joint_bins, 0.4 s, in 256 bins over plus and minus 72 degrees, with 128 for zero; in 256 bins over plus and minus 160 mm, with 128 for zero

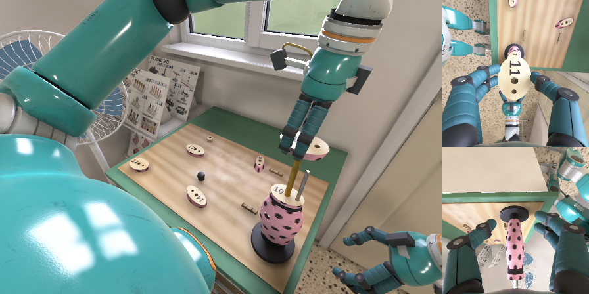R joints 72 81 -56 113 -67 62 30, 428 -180 123, -10 55 -83, -98 -19 0, 64, tips 0 -41 145, 12 40 147, -12 40 147. L joints 139 38 -78 92 -61 99 94, 407 -22 361, -1 10 -99, 99 15 1, 48, tips 0 32 145, 12 -31 146, -12 -33 147. Torso joints 412. Base. Camera 118 -119 564, 55 55 -63, 71 -71 -1

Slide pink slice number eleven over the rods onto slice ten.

128 128 128 128 128 128 128 131 128 128 128 128 128 128 128 128 128 126 128 127 132 125 124 130 66 128 128 128 128 128 128 128 128 128 128 128 128 128
